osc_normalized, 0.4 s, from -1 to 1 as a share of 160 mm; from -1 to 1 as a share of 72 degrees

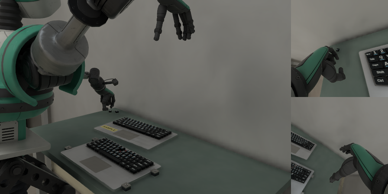R 418 -264 454, 0 0 -100, 100 0 0, 96, tips 15 -12 123, 21 106 124, 4 106 125, -13 107 122, -28 104 102. L 582 279 44, 0 -4 -100, -90 -43 2, 18, tips 17 -24 106, 17 -70 108, 6 -43 74, -10 -40 66, -21 -39 60. Base. Camera -252 -855 500, 67 69 -26, 72 -69 2

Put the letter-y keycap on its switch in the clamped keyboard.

[0.000, 0.000, 0.000, 0.000, 0.000, 0.000, -1.00, 0.000, 0.000, 0.000, 0.000, 0.000, 0.000, 0.000, 0.000, 0.000, 0.000, 0.000, 0.000, 0.000, 0.000, 0.000, 0.322, 0.413, -0.123, 0.028, -0.004, 0.323, 0.63, 0.000, 0.000, 0.000, 0.000, 0.000, 0.000, 0.000, 0.000, 0.000, 0.000, 0.000, 0.000, 0.000, 0.000, 0.000, 0.000, 0.000, 0.000]
